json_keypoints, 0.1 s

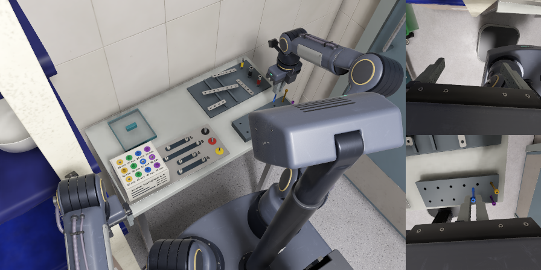R 415 -406 992, 0 0 -100, 2 -100 0, 9. L 190 311 1124, 0 0 -100, 0 -100 0, 110. Base. Camera -126 276 1944, 45 -31 -84, -52 -85 4
{"right": {"points": [414.5, -405.8, 1111.6, 414.7, -391.6, 991.6, 415.3, -420.6, 991.6]}, "left": {"points": [190.5, 311.0, 1243.8, 190.3, 246.2, 1123.7, 190.3, 376.2, 1123.9]}, "base": [0.0, 0.0, 0.000]}

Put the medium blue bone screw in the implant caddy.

{"right": {"points": [414.2, -353.1, 1122.0, 414.2, -343.4, 1002.0, 414.6, -363.4, 1002.1]}, "left": {"points": [190.6, 311.2, 1243.7, 190.5, 246.4, 1123.6, 190.4, 376.4, 1123.8]}}
